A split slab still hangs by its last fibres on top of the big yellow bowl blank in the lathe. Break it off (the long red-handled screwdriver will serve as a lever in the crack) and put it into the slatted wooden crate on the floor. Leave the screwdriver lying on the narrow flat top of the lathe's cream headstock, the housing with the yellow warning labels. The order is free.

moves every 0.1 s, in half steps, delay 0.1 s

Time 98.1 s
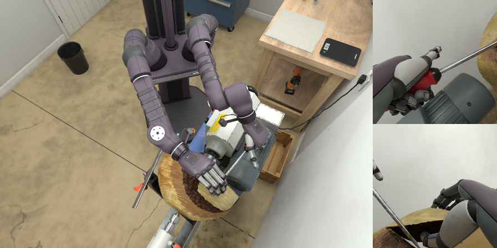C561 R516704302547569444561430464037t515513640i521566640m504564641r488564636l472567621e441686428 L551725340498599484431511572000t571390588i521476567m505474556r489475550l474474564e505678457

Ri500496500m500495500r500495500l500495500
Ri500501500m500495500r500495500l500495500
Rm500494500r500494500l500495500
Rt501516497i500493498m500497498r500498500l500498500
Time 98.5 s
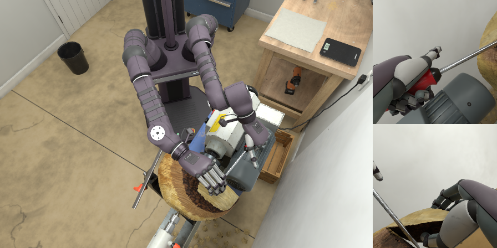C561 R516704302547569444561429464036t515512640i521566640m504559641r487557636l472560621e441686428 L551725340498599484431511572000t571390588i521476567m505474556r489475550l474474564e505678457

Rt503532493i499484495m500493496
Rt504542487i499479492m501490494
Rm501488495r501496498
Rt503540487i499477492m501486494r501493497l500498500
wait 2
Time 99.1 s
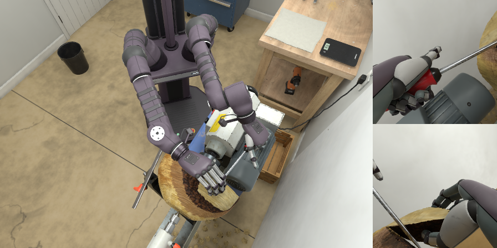C561 R516704302547569444561430464030t515516640i521563640m504560641r488556636l472558621e441686428 L551725340498599484431511572000t571390588i521476567m505474556r489475550l474474564e505678457

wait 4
R501498506
hold
hold
hold
R492496510497500494500 L495492507497500496500
R485492515494500489500 L492486510496498491500
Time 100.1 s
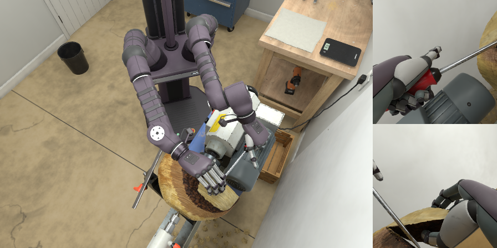C561 R516704303547569444561429464030t515516640i521563641m504560641r488556636l472558621e441686429 L551725340498599484431511572000t571390588i521476567m505474556r489475550l474474564e504678457

R477488519491500485500 L488482512495498487500
R474486521489500484500 L486480513495498485500
R474488523489500484500e465476509 L486480513495498485500
R474490523489500484500 L486480513493498485500
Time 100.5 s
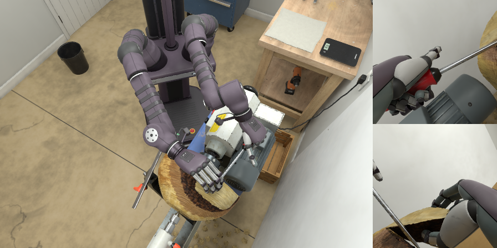C561 R513703304553561441555423468030t515517639i521564641m504560641r488556636l472558621e435681431 L550723341506598481432518571000t571390588i521476567m505474556r489475550l474474564e498677460

R474490521491500483500 L484482513493498485500
R474492521491500483500 L484482513493500485500
R474492521491500485500 L484482513493500485500
R474494521491500485500 L486482513493500485500
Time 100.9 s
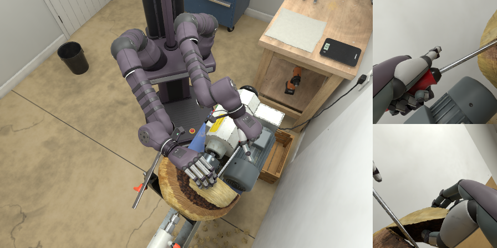C561 R509701307558552438547416473030t515517639i521564641m504560641r488557636l472558621e431677433 L547720343515596477433527569000t571390588i521476567m505474556r489475550l474474564e490676463

R472494524491500483500 L485484515493498485500
R472496524491500483500i498476490m500485493 L484484513493498485500
R472496524491500483500 L484484513493498485500
R474498521491500485500 L485486515495498485500
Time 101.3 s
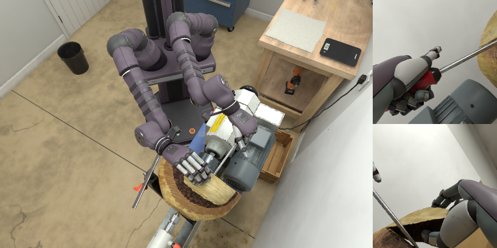C561 R505700310563542435538410478030t515517639i521564641m504560641r488556636l472558621e427676434 L545717344523593473435536567000t571390588i521476567m505474556r489475550l474474564e482678465

R474498521491500483500 L485486515495498485500
R474500521491500483500 L485486515495498485500
R472500522491500483500 L485486515493498485500
R472502522491502485500 L483488516493498485500
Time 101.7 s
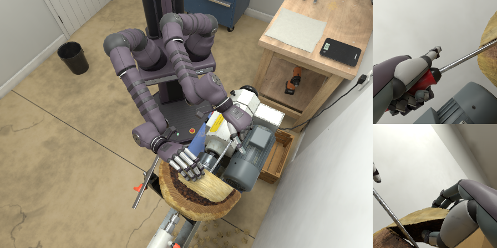C561 R500699312567532433529406484030t515517639i520564641m503560641r488556636l472558621e424675434 L543715346531590469438544565000t571390588i521476567m505474556r489475550l474474564e475681468

R474502521491502485500 L484488513495498487500
R477502519491500487500 L486490511496498489500
R484500513494500491500 L494492509
L497496507499500494500
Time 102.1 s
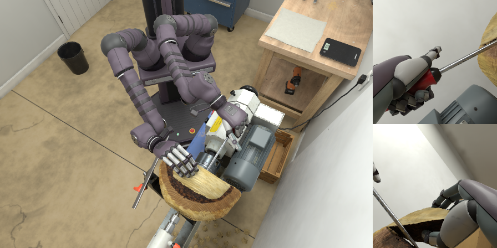C561 R496699315569523431521403489030t515517640i520564641m503560641r488556636l472558621e422676434 L540713347537586466441551563000t571390588i521476567m505474556r489475550l474474564e469685470

hold
hold
hold
hold
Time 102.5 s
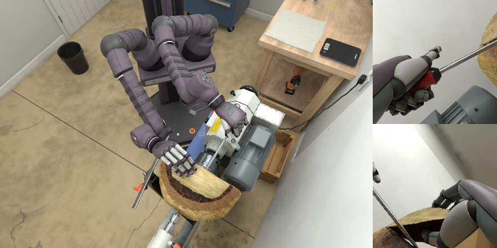C561 R496699315569521431520403490030t515517640i520564641m503560641r488556636l472558621e422676434 L540713348538585465442552563000t571390588i521476567m505474556r489475550l474474564e468686470

R499492504502500502500
R499488504503498504500
R499484504503498506500r501495498
R499480504
L501498504
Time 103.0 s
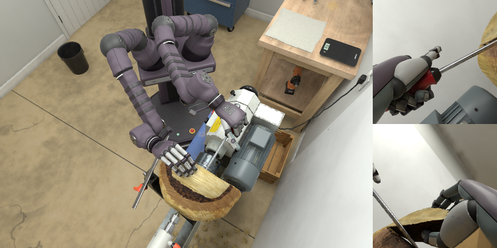C561 R496699315569524432522403488030t515516640i520563640m503559641r488556636l472558621e422675434 L540713348538585465442552562000t571390588i521476567m505474556r489475550l474474564e468686470

R499484506500500502500t502541487r500497499
R499484506
R499484506500500500500
hold
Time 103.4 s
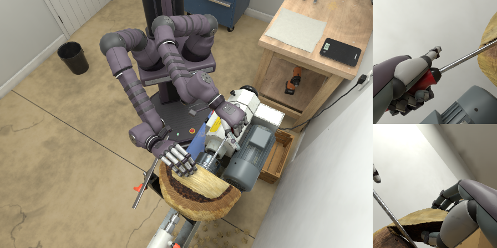C561 R496699315569525432523404488030t515515640i520562640m503558641r488555635l472558621e422675435 L540713348538585465442552562000t571390588i521476567m505474556r489475550l474474564e468686470

hold
L503494504504500497500
R499482504 L503490504507500497500
L505488503507500495500
L505488503509500494500
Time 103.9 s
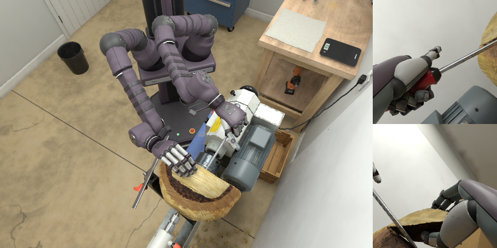C561 R496699315569526432523404487030t515514640i520561640m503558640r488554635l472558621e422675435 L540712348539586466442551563000t571390588i521476567m505474556r489475550l474474564e469685470

Rt502543486i499480492m501488494r500498500 L505488503509500494500
R499484506 L503486504509500494500
L503484504509500492500
L502482502511500492500
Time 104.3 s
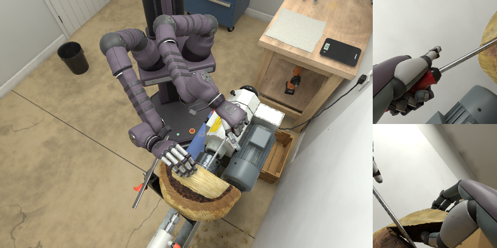C561 R496698315569526432523404487030t515514640i520561640m504558640r487554636l472558621e422675435 L540710348541586468444551565000t571390588i521476567m505474556r489475551l474474565e470684470

Rr500499500 L502480502513500491500
R497488507 L500478500513500493500
L498474500513500493500
R498488509 L498472498515498493500
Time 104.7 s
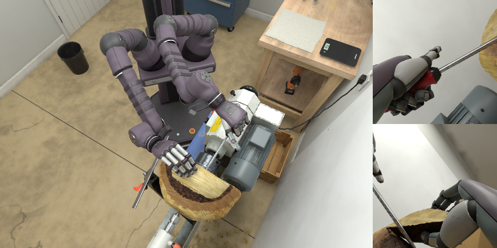C561 R496698315569526432523404487030t515514640i520561640m504558641r487554636l472558621e422675435 L541709347543585470446551567000t571390588i521476567m505474556r489475551l474474566e471684469

Rr501500500 L495468497517498493500
R500488508 L493466497517498493500
L493464495519498492500
R498488509r500497499 L491462494519498492500
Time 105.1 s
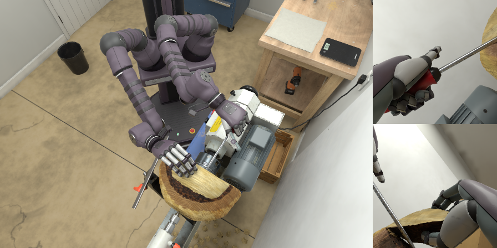C561 R496698314569526432523404487030t515514640i520561640m504558641r488555636l472558621e422675435 L541708347545585471447551568000t571390588i521477567m505475557r489475552l474474566e471684469

L491460494521498492500
R498488509 L486456492521498492500
L486454490523498492500
R498488511 L484452489523498492500
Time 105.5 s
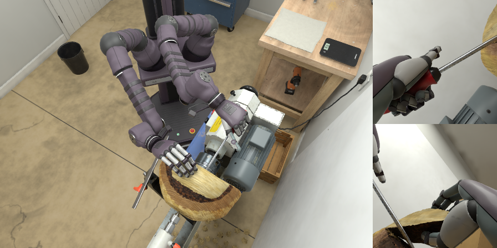C561 R496697314569526432523404487030t514514640i520561640m504558641r487555636l472558621e422674435 L542707347548584474449551569000t571390588i521477568m505475557r489476552l474474568e472684468

Rr500499499 L483448487523500492500
R500488510 L482446483523500492500
R499496504500500500500 L497496505500500500500
Rr501496499 L506526509
